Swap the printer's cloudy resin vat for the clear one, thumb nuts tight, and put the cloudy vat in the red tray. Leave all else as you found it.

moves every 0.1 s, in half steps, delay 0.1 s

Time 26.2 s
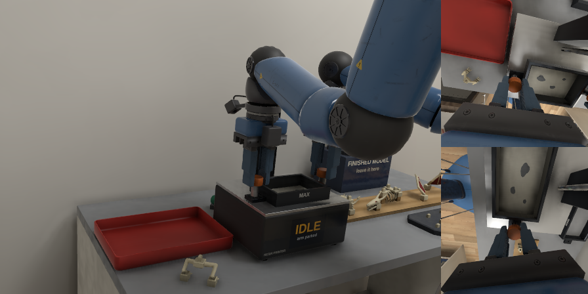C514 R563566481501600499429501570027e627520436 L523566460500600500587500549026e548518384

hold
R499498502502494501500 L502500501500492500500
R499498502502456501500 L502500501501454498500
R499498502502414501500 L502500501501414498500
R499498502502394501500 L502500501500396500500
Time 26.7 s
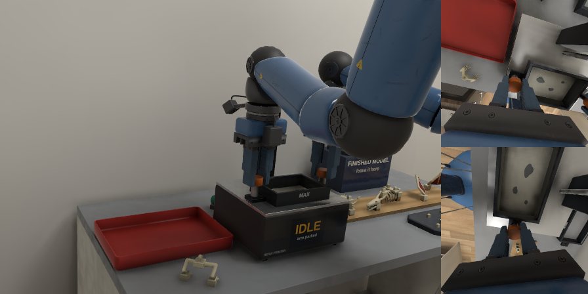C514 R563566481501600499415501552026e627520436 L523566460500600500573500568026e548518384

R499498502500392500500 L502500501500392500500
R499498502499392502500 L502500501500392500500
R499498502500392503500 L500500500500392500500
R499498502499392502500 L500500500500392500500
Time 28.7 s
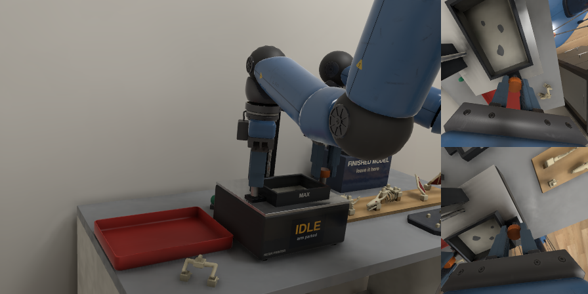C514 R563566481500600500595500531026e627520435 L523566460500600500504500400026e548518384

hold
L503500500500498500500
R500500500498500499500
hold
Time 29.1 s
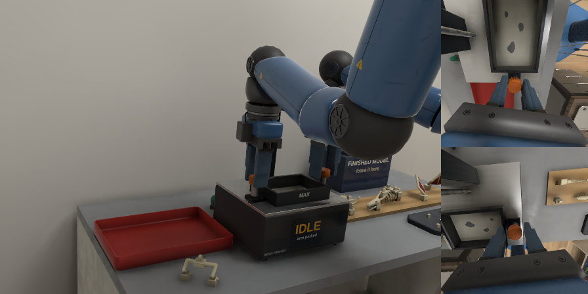C514 R562566481500600500583500556040e627520435 L523566460500600500531500405039e548518384

hold
hold
hold
R501500498500546500500 L500498500500546500500
R501500498500592500500 L500498500500592500500
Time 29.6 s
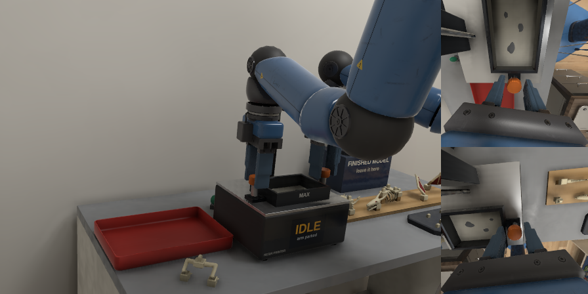C514 R562566481501600500590500544040e626520436 L523566460500600500517500402040e548518384

R500500500500606500500 L500500500500606500500
R500498500500606500500 L500500500500606500500
R500498500501608498500 L500500500500608500500
R500500500501608498500 L500500500500608500500
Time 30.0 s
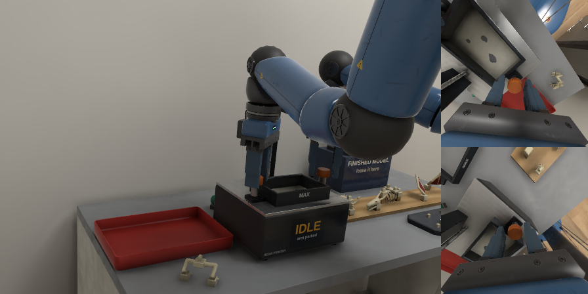C514 R562566481500600499597500475040e627520436 L523566460500600500449500414040e548518384

R500500500500608500500 L500500500500608500500
R500500500500606500500 L500500500500606500500
R500500500500608500500 L500498500500606500500
R500498500500608500500 L500498500500608500500
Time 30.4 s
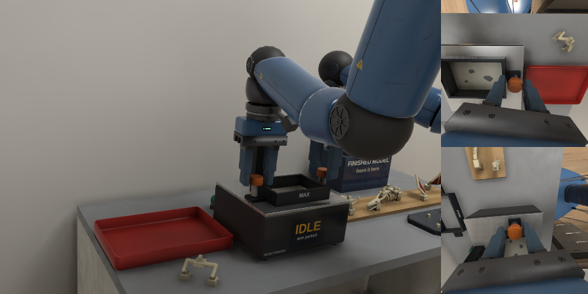C514 R562566481500600500547499412040e626519436 L523566460500600500402500479040e548518384

R501498498500608500500 L500500500500608500500
R501500498500606500500 L500500500500608500500
R500500500500606500500 L500500500502608501500
R500500500500608500500 L501500498502606501500
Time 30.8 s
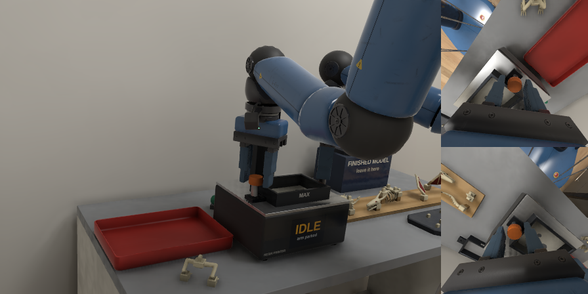C514 R562566481500600500468500405040e627520435 L523566460500600500418500558040e548518385

R500500500500608500500 L501498498499606502500
R500500500500608500500 L500498500499608502500
R500500500500608500500 L500500500500608500500
R500498500500606500500 L500500500500608500500
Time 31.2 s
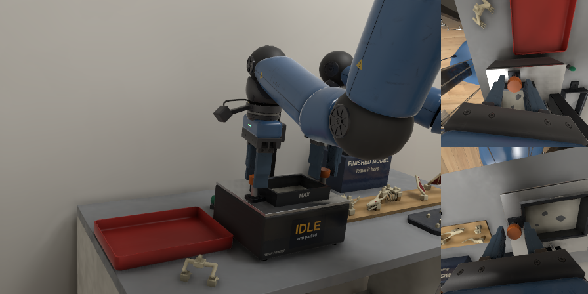C514 R562566481500600500405500469040e627520435 L523566460500600500496500600040e548518384

R501498498500606500500 L500500500500608500500
R501500498500608500500 L500500500500608500500
R500500500500608500500 L500498500500608500500
R500500500500600500500 L500498500502600501500
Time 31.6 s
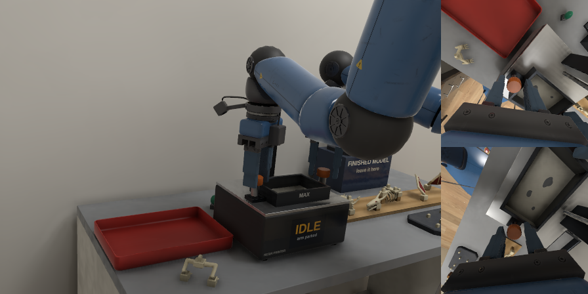C514 R562566481500600500408500539040e627520435 L523566460500600500563500578040e548518385

R500500500500562500500 L500500500502562501500
R500500500500522500500 L501500498500520500500
hold
R500498500500500500460 L500500500500500500460
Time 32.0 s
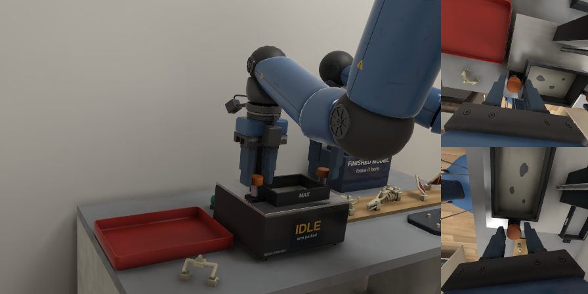C514 R562566481500600500430500571040e627520435 L523566460500600500587500549040e548518384

hold
hold
hold
hold
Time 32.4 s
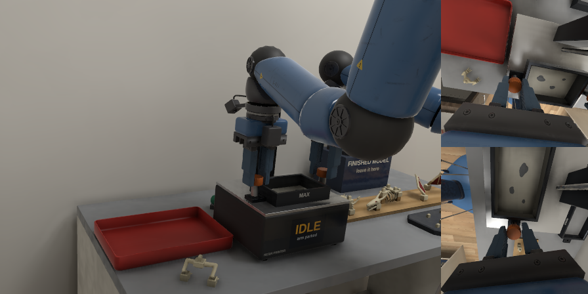C514 R563566481500600500429500571027e627520435 L523566460500600500587500549026e548518384

hold
R499500502500492500500 L502498501500492500500
R499500502500454500500 L502498501501454498500
R499500502502414501500 L502498501501414498500
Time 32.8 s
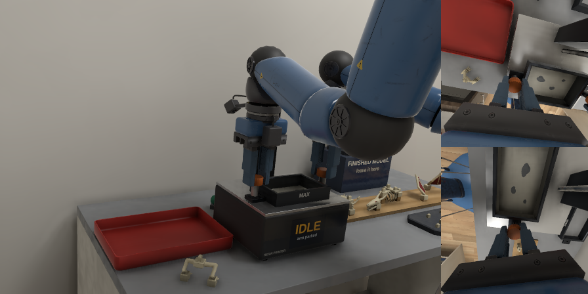C514 R563566481500600500425500566026e627520435 L523566460500600500584500555026e548518384

R499500502500394500500 L502498501501396498500
R499500502500390500500 L503498500501392498500
R499500502500392500500 L502498501501390498500
R499500502500392500500 L502498501501392498500
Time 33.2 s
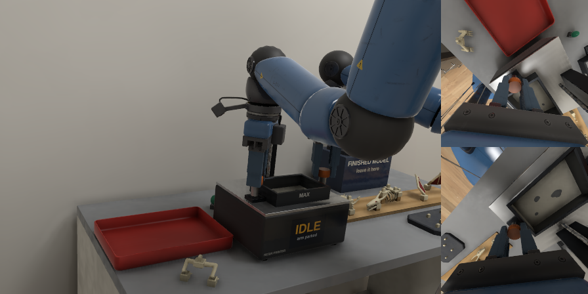C514 R563566481501600500400501493026e627520435 L523566460499600500521500598026e548518384

R499500502500392500500 L502498501501394498500
R499500502500392500500 L502498501501392498500
R499500502500392500500 L502498501501392498500
R499500502500390500500 L502498501501392498500
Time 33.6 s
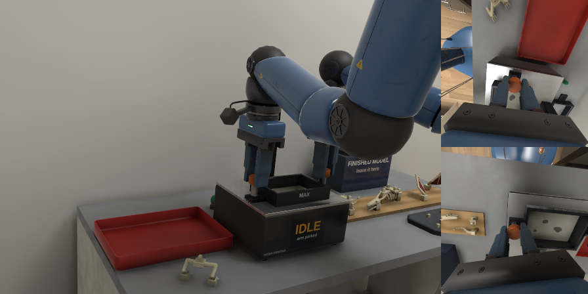C514 R563566481500600500445500417026e627520435 L523566460500600500435500576026e548518385

R499500502500390500500 L502498501501392498500
R499500502500392500500 L502498501501392498500
R499500502500392500500 L502498501503392500500
R499500502500392500500 L502498501503392500500
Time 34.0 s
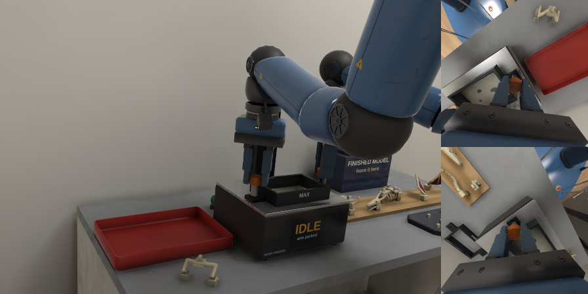C514 R563566481500600500514500401026e627520435 L523566460500600500401500513026e548517385

R499500502500392500500 L502498501501392498500
R499500502500392500500 L502498501501392498500
R499500502500392500500 L502498501500392500500
R500500500500392500500 L502498501500392500500
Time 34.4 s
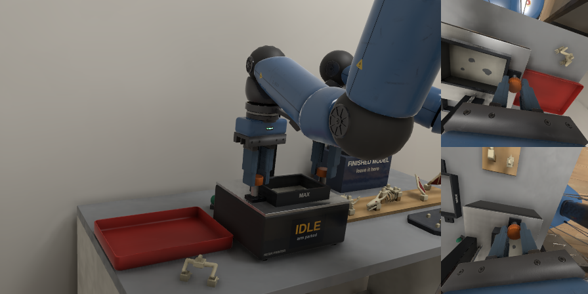C514 R563566481500600500587500451026e627520435 L523566460500600500430500429026e548517385

R500500500500392500500 L502498501503392500500
R500500500500390500500 L502498501500392500500
R500500500500392500500 L502498501500394500500
R499500502500400500514 L500498500502400501514
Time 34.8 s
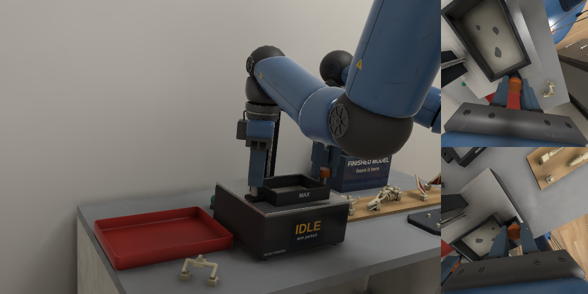C514 R563566481500600500598500522026e627520435 L523566460500600500494500400026e548518385

R499500502500438500500 L500498500500438500500
hold
hold
L500500500500500500500
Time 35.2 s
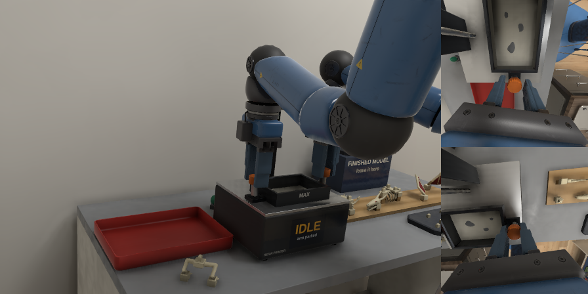C514 R562566481500600500583500556030e627520435 L523565460500600500531500405040e548517385

R500500500
hold
hold
hold
R501500498500544500500 L500500500502544501500
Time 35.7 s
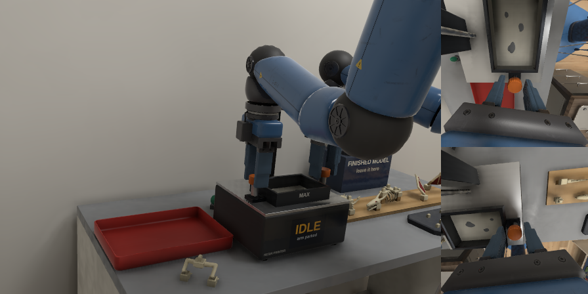C514 R562566481500600500583500556040e627520435 L523566460500600500531500405040e548518385

R501500498500590500500 L500500500502590501500
R500500500500606500500 L501500498500604500500
R500498500500608500500 L501498498500604500500
R500498500500608500500 L500500500500606500500
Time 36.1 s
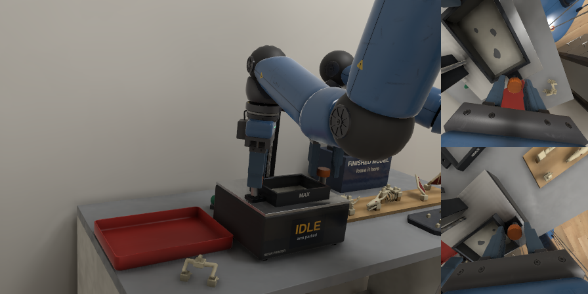C514 R562566481500600500599500484040e627520435 L523566460500600501459501409040e548518384

R500500500500606500500 L500500500500606500500
R500500500500608500500 L500498500500606500500
R500500500500608500500 L500498500499606502500
R501500498500608500500 L500500500499606502500
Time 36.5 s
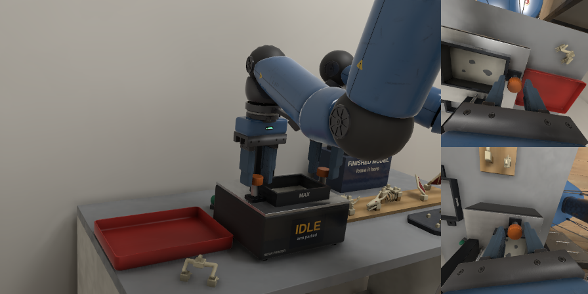C514 R562566481500600500564500423040e627520435 L523566460500600501410501457040e548518384

R501500498500608500500 L500500500500604500500
R500498500500608500500 L500500500500604500500
R500498500500606500500 L500500500502606501500
R500500500500606500500 L501500498502606501500
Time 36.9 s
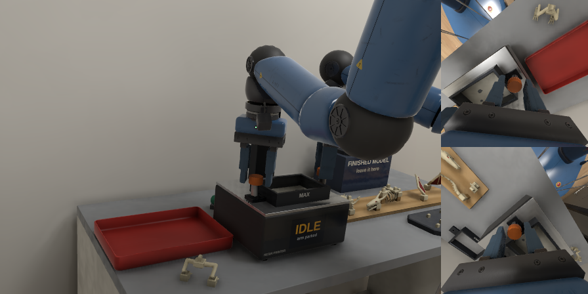C514 R562566481500600501487501401040e627520435 L523566460500600500406500535040e548518384

R500500500500608500500 L501500498500606500500
R500500500499608502500 L500498500499606502500
R500500500499608502500 L500498500499604502500
R500500500500608500500 L502500501500604500500
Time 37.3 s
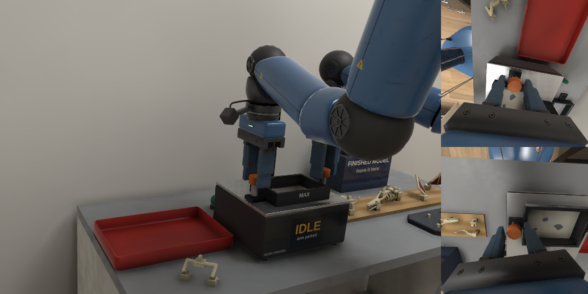C514 R562566481500600500413500451040e627520435 L523566460500600500470500595040e548518384

R500498500500606500500 L500500500500606500500
R501498498500606500500 L500500500500606500500
R501500498500608500500 L501500498500606500500
R500500500500608500500 L501498498502606501500
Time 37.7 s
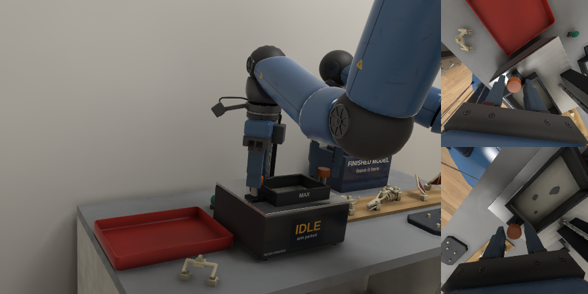C514 R563566481500600500402500520040e627520435 L523566460500600500539500592040e548518384

R500500500500600500500 L500498500502598501500
R500498500500562500500 L500500500500560500500
L500500500500520500500
hold
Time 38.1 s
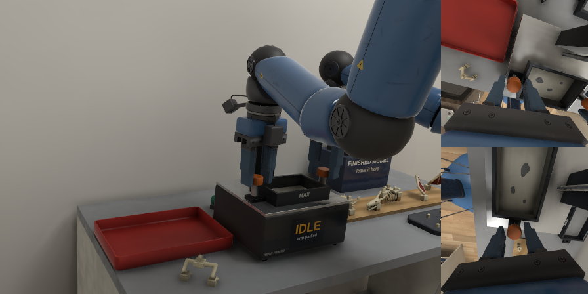C514 R563566481500600500429500570040e627520435 L523566460500600501583500556040e548518384

R500500500500500500460 L500500500500500500460
hold
hold
hold
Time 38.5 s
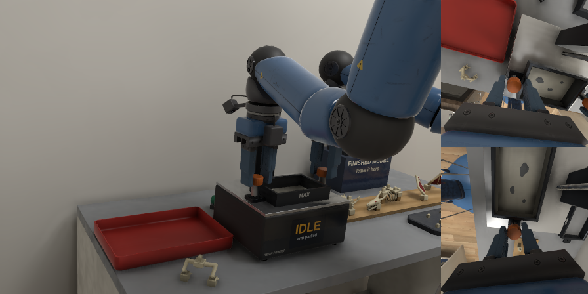C514 R563566481501600500429501571027e627520436 L523566460500600501583500556032e548518384

hold
hold
R500500500502494501500 L503498500500492500500
R498498499502458501500 L503498500500456500500
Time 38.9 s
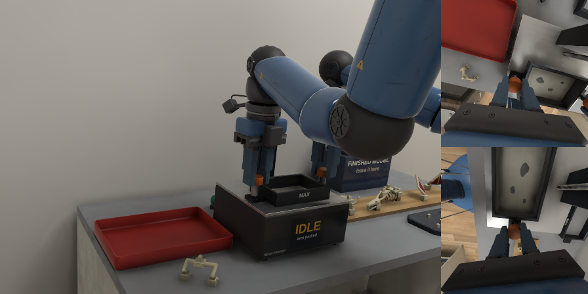C514 R563566481501600500429500570026e627520436 L523566460500600501583500556026e548518384

R498498499500418500500 L503498500501420498500
R500498500500400500500 L503498500501402498500
R500498500500398500500 L502498501500398497500
R500498500500400500500 L502496501501398498500
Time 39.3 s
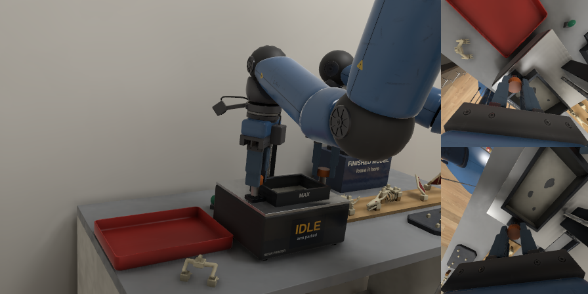C514 R563566481501600500402500517026e627520435 L523566460500600500537500593026e548518384

R500496500500398500500 L503496500501396498500
R500496500500398500500 L503496500501398498500
R500496500500398500500 L503496500501400498500
R500496500500398500500 L503496500501400498500
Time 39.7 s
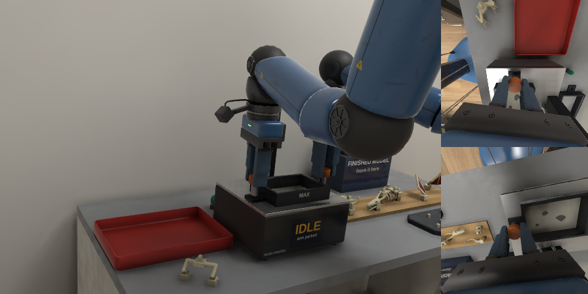C514 R563566481500600500417500444026e627520435 L523566460499600500461500592026e548518384

R500496500500400500500 L503494500501398498500
R500494500500400500500 L503494500501398498500
R500494500500398500500 L503494500501398498500
R500494500500398500500 L503494500501400498500
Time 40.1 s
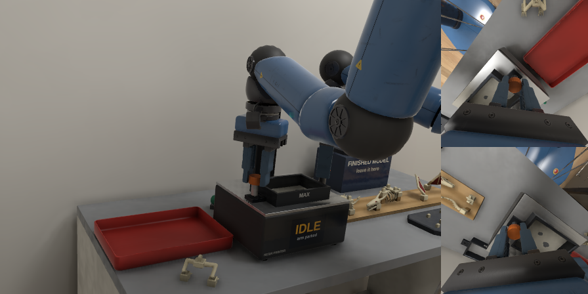C514 R562566481500600500490500400026e627520435 L523566460500600500404500529026e548518384

R500494500500400500500 L503494500501400498500
R500494500500400500500 L503492500501398498500
R500494500500398500500 L503494500501398498500
R500498500500398500500 L500498500501400498500
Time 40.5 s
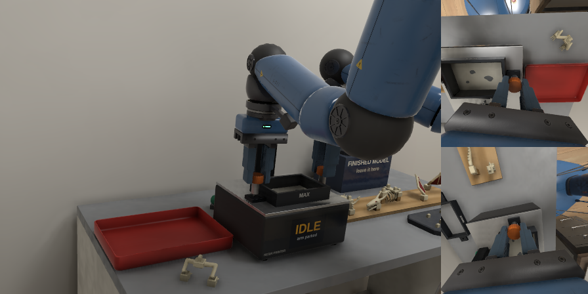C514 R562565481500600500554500416026e627520435 L523565460500600500407500463026e548518384

R500498500500406500500 L500498500500406500500
R500498500500442500500 L501500498500440500500
hold
hold
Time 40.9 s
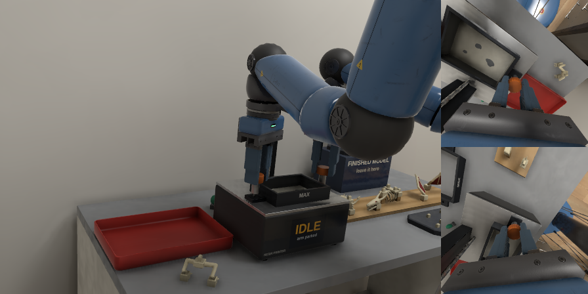C514 R562565481500600500590500457026e627520436 L523565460500600501440500420026e548518384

L502498501
hold
R500496500500510500500
R500490500500524500500 L500494500
R502482501500544500500 L500492500
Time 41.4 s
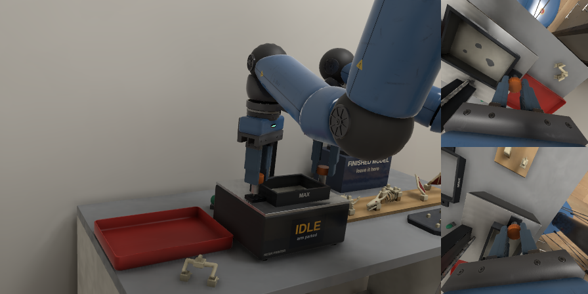C514 R562564481500600500589500454026e626520436 L523565460500600500440500420026e548518384

R502478501500562500500 L501490498
R499482504500576500500 L501486498
R495486509500586500500 L500484500
R492494516500590500500 L498486506
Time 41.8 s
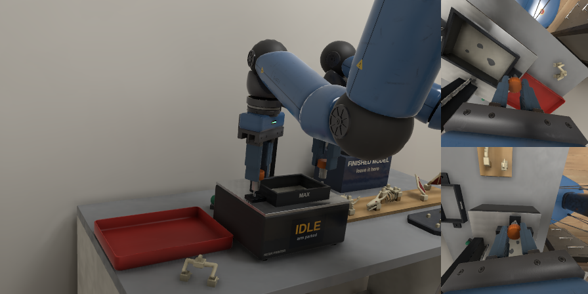C514 R562560482500600500553500415026e625519437 L523562460500600501440500420026e548517385

R492502522500594500500 L494488510
R491504524500598500500 L488494514
R489504522500598500500 L486498520
R491506524500596500500 L481502526
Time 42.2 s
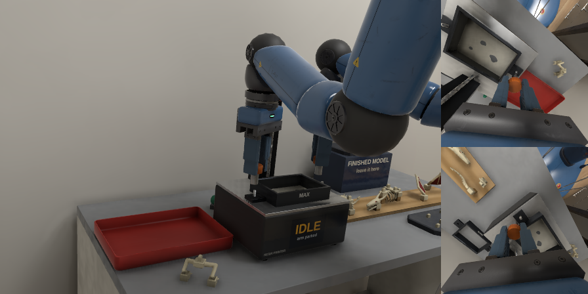C514 R560560486500600500493500400026e623518439 L522560462500600501440500420026e547517387

R491506524500596500500 L477504530
R491506524500598500500 L479508532
R489504522502596501500 L480508530
R491504521502590501500 L481506526
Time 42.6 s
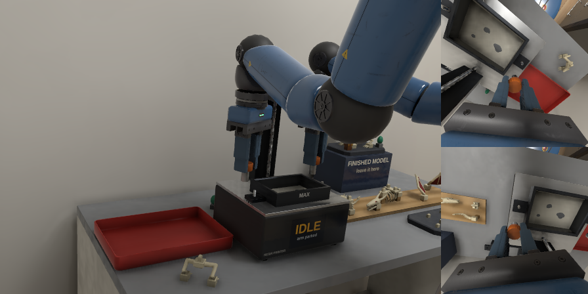C514 R558562491500600500427500432026e620517442 L517562468500600500440500420026e544514393

R492504519500584500500 L486504520
R496502515500564500500 L491502514
R498502509500540500500 L495502509
R499500504500520500500
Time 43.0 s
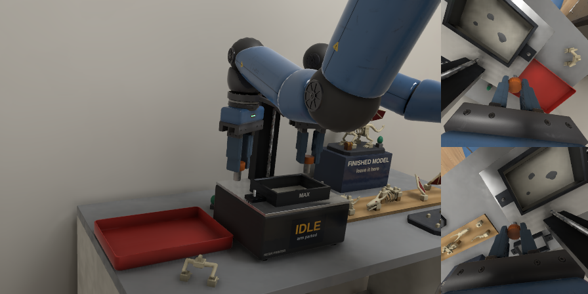C514 R556563496500600500401500486026e617516445 L514563473500600500440500420026e542512398

hold
hold
hold
R498506499 L500504500
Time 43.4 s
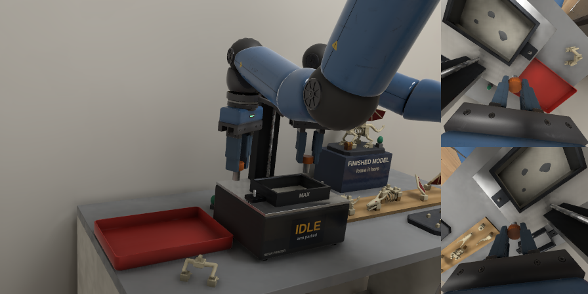C514 R556563496500600500400500495026e617515445 L514563473500600501440500420026e542511398

R498512499 L500510500
R501518498 L500518500
R501522498 L500524500
R500520500 L501520498
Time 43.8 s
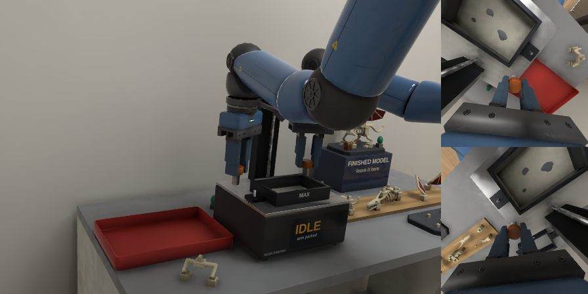C514 R556566496500600500400500494026e617516445 L514566474500600500440500420026e542511398

R500514500500500500518 L500512500500500500518
L500506500
hold
hold
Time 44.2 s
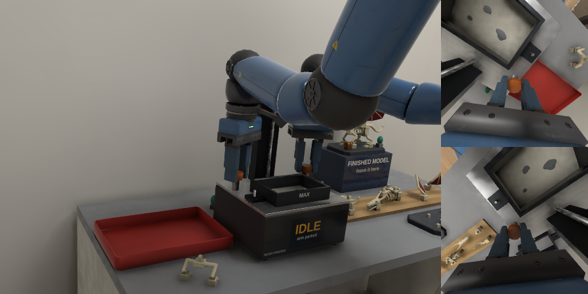C514 R556569496500600500400500494030e617516445 L514569473500600500440500420044e542511398

hold
hold
hold
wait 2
R501494498 L501490498
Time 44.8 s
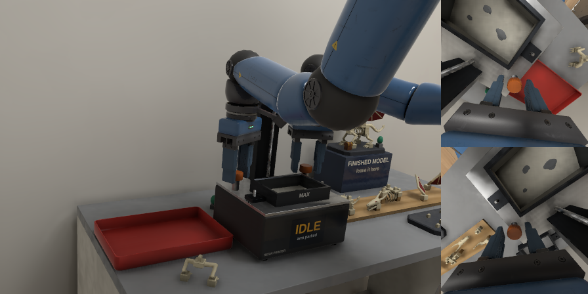C514 R556569496500600500400500494044e617516445 L514569473500600500440500420044e542511398

R500488500 L501480498
R500478500 L504468495501498498500
R502470501500502500488 L509460492501492496488
R507466504499508504500 L525464479505478488500
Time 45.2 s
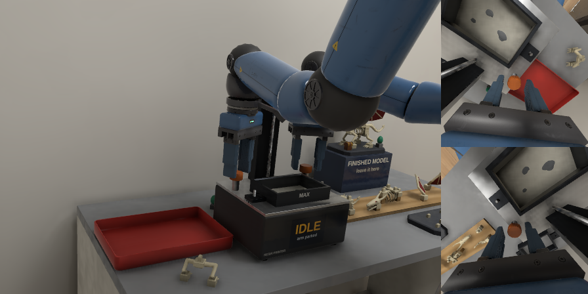C514 R556566496500600500400500494044e617516445 L514565473500600501441501420044e542512398

R514466509496514507500 L541474466508466481500
R522474518493524512500 L558486452507452472500
R528482526487532515500 L568494447507444464500
R523490532485540518500 L571500458504440461500
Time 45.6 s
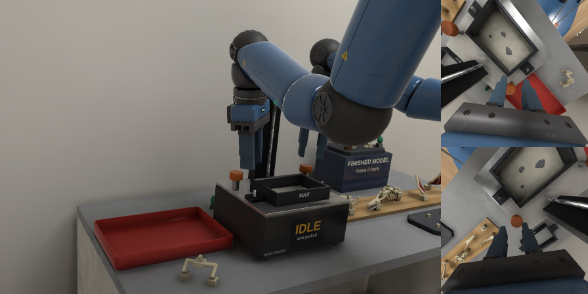C514 R559559498494600497400494506032e619516446 L523559466513599508464512408032e544516389

R509496539481546520500 L571502474499440460500
R488500545477546518500 L570504491495440459500
R470500548476546516500 L569506505491442458500
R455500548476546516500 L561508512489450463500
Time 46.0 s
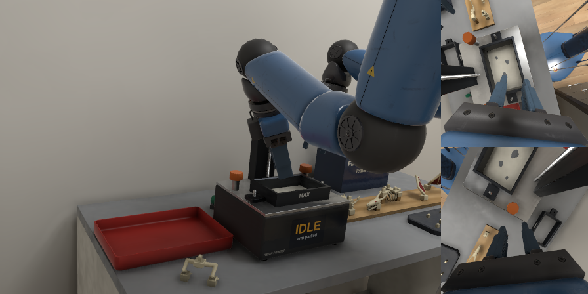C514 R561558507478597487409484539032e621515451 L538559460535591519513516402032e549520376

R446500549474546515500 L549514510490458468500
R443500549471544513500 L532522506494472476500
R445500548470542511500 L517530501496486486500
R451498543474538509500 L507534501
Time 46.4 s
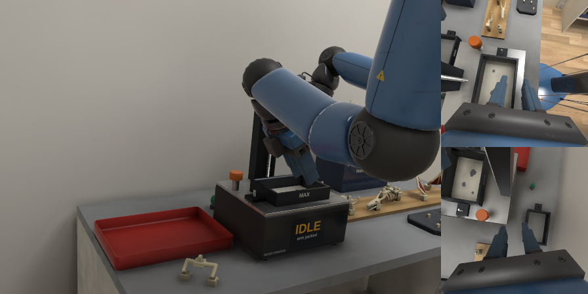C514 R550559518461590478431487571032e616509464 L549562462549583527545502411032e551520372

R459498536478532508500 L503534500500498500500
R471500525482522506500 L500526500
R483500514489512504500 L498516499500500500500
R492498506496506502500
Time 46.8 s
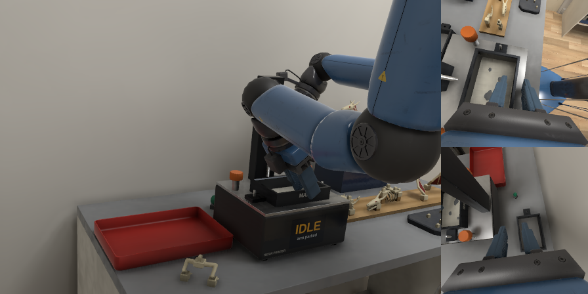C514 R540559526451583473450499587032e611501474 L550569462550582527548500412032e551520372

hold
hold
L501500498
L503500497500500500468
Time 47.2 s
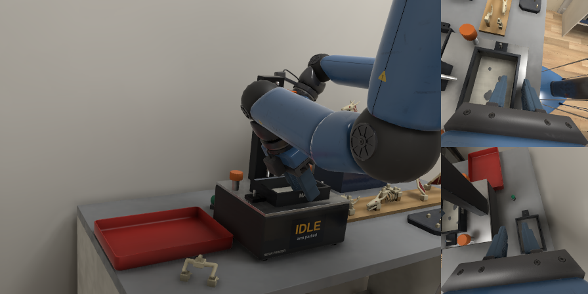C514 R539558526449582473453500588032e611500475 L550570462551582527548500412032e551520372

hold
hold
hold
hold
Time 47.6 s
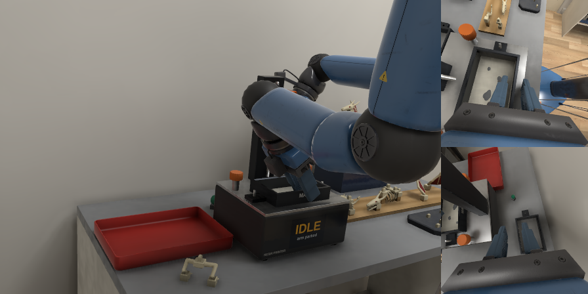C514 R539558526449582473453500588032e611500475 L550570462550582527548500412023e551521372

hold
L501498498
L501492498
L501484498
